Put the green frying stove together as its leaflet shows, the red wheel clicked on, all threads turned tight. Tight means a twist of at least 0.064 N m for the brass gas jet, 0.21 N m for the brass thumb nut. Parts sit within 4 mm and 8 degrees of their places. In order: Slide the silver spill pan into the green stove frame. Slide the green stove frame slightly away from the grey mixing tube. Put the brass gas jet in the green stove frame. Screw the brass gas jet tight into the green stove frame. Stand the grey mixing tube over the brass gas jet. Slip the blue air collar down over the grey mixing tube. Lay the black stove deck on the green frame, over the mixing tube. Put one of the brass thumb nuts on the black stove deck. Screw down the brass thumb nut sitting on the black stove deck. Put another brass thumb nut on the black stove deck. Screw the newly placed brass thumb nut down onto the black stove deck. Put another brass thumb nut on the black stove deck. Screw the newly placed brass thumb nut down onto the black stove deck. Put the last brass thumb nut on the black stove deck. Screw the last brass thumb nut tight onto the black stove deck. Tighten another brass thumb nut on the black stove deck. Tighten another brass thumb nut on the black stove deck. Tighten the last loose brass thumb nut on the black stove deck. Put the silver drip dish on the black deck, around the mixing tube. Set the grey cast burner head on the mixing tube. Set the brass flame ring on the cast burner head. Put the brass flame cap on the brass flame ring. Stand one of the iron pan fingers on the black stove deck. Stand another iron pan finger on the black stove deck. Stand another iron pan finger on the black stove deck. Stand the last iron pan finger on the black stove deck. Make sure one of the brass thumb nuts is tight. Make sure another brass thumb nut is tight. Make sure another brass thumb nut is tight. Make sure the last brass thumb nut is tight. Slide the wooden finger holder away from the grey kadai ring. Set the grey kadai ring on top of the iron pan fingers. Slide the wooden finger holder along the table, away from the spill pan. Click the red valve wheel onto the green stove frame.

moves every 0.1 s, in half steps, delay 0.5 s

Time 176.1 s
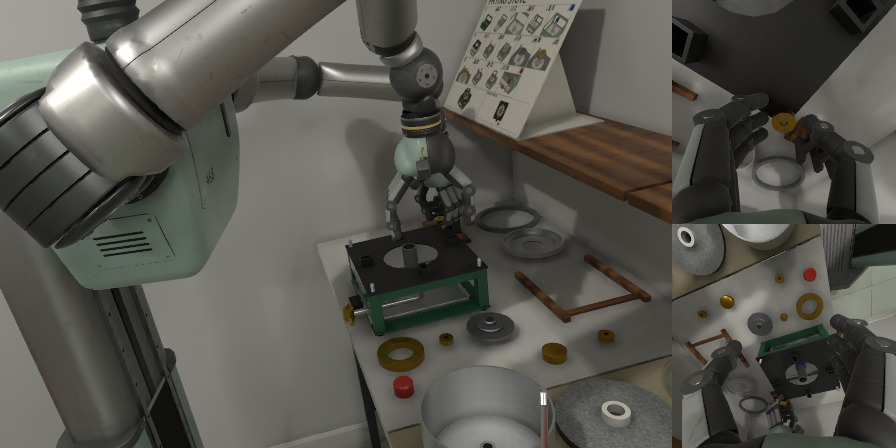C523 R526590447500600500400500508099t500441645i523558647m500558647r477558647e513486379 L542633545500600500433500574035t500528644i523475646m500476646r477475646e473539552

Li500501500m500501500r500501500
L496498500500502500500t500497500i500504500m500504500r500504500
L496498500500504500500t500493500
L496498500500506500500t500491500i500504500m500504500r500504500
L496498500500506500500t500496500i500504500m500499500r500504500
L496496500502508500500t500496500i500504500m500499500r500504500
L496496498502516500500t500501500i500504500r500504500
L496498498500546500500t500497500i500501500m500503500r500501500
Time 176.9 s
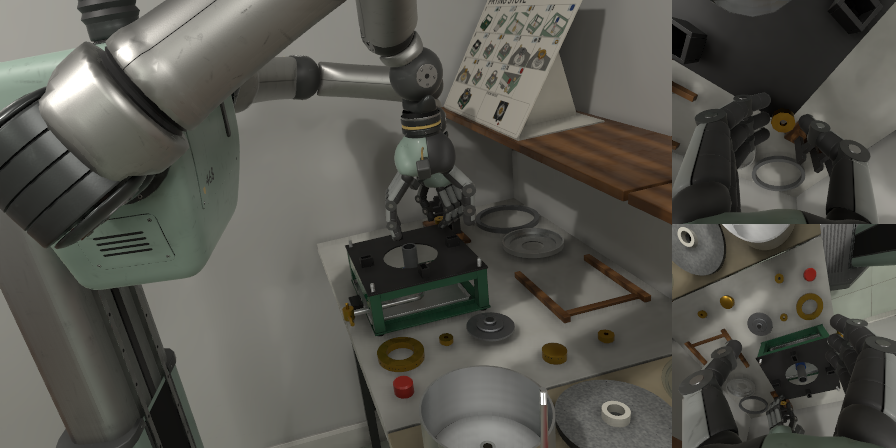C523 R526590447500600500400500508099t500441645i523558647m500558647r477558647e513486379 L542633546500600500434500575029t500525644i523478646m500478646r477478646e473539552

L498498498500582500500t500493498i500502499m500506499r500502499
L500498498500600500500t500488496i500504498m500509498r500504498
L502498498500604500500
L504498496500604500500t500488496i500504499m500509498r500504499
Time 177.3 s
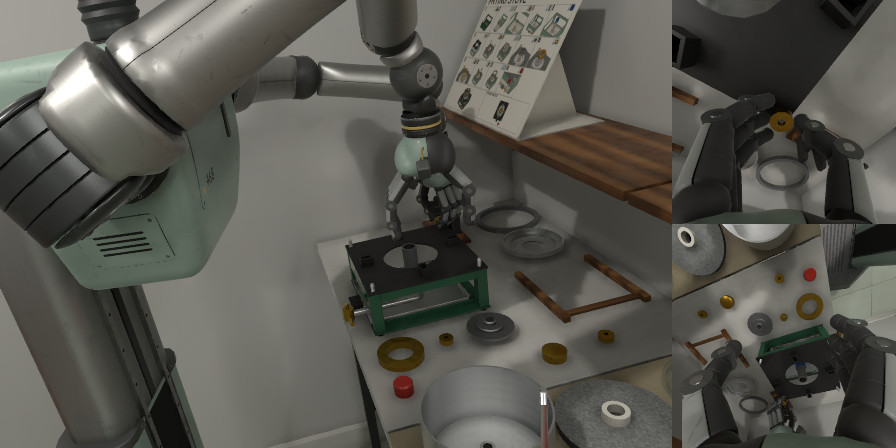C523 R526590447500600500400500508099t500441645i523558647m500558647r477558647e513486379 L542632546500600500440499580025t500520644i523482646m500476647r477482646e473538552

L502496494500606500500t500489496m500510497e508492497
L501496492500606500500
L501498492500606500500
L499498490500604500500
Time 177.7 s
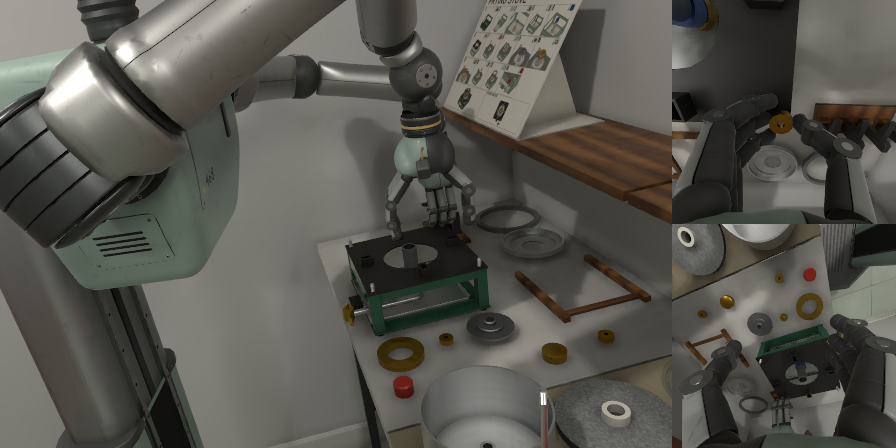C523 R526590448500600500400500508099t500441645i523558647m500558647r477558647e513486379 L542633546499600500505500600022t500517644i523485645m500477647r477486645e473538552

L497496490500606500500
L495498490500606500500
L495498490500606500500t500489496m500509498
L493498490500608500500
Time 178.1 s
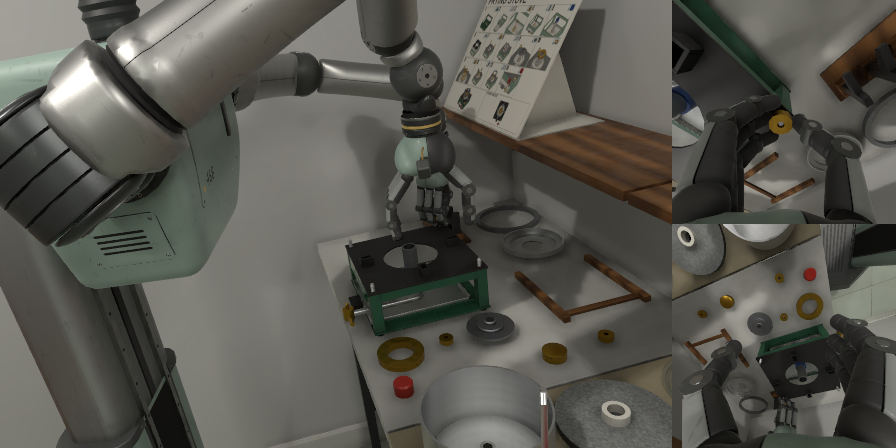C523 R526590448500600500400500508099t500441645i523558647m500558647r477558647e513486379 L542633547499600500568500573022t500517644i523488645m500478647r477488645e474537552

L491498491500606502500
L491498491500604502500t500490496
L489498493500606502500
L490498495500606500500e506492500
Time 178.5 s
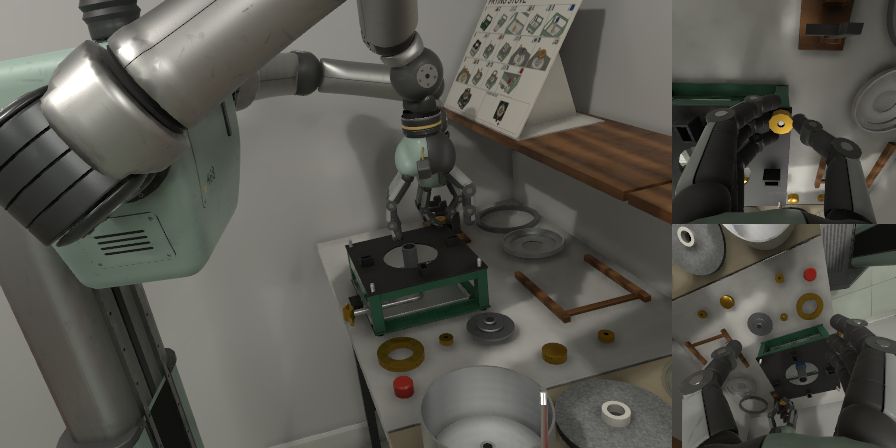C523 R526590448500600500400500508099t500441645i523558647m500558647r477558647e513486379 L543633546500600500600500493022t500518644i523488645m500478647r477488645e474536552

L490498497500602500500m500510497
L492498499500570500500
hold
Lt500491497
